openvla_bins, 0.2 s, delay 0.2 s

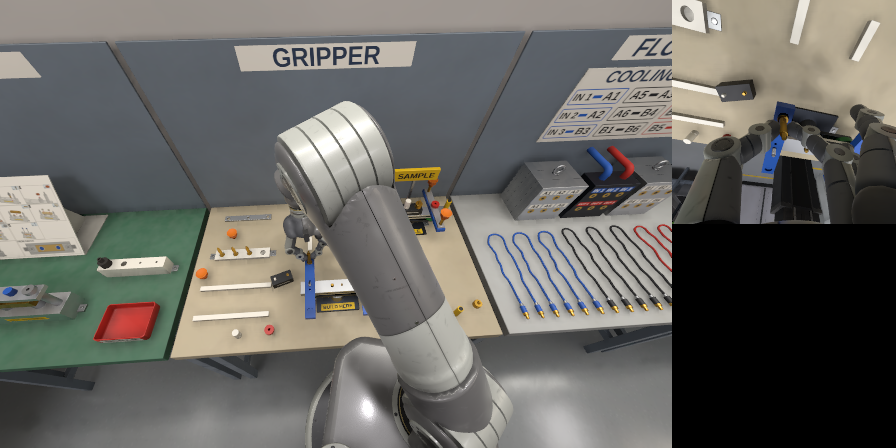R -86 96 845, 5 74 67, 97 -20 15, 6, tips 0 -17 176, 30 95 176, 0 13 178, -30 94 176. Base. Camera 1725, 0 -59 -80

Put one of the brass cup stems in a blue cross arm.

128 131 127 149 127 129 0 128 128 128 128 128 128 128 128 128 128 128 128 128 128 128
